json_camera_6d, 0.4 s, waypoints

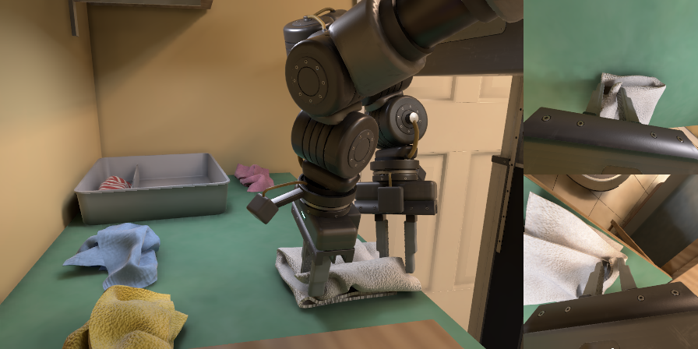R 201 131 563, 1 100 -4, 87 -3 -49, 25. L 70 142 522, -5 88 47, -18 -48 86, 25. Base. Camera 301, 0 -97 -24
{"right": {"position": [0.201, 0.131, 0.563], "rotation": [0.491, 0.026, 0.871, 0.871, -0.032, -0.490], "gripper": 0.025}, "left": {"position": [0.070, 0.142, 0.522], "rotation": [-0.982, 0.039, -0.184, -0.180, -0.475, 0.861], "gripper": 0.025}, "base": [0.000, 0.000, 0.000]}

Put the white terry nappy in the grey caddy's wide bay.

{"right": {"position": [0.200, 0.105, 0.558], "rotation": [0.410, 0.019, 0.912, 0.912, -0.025, -0.410], "gripper": 0.039}, "left": {"position": [0.065, 0.119, 0.498], "rotation": [-0.982, 0.041, -0.182, -0.182, -0.429, 0.885], "gripper": 0.025}, "base": [0.000, 0.000, -0.001]}
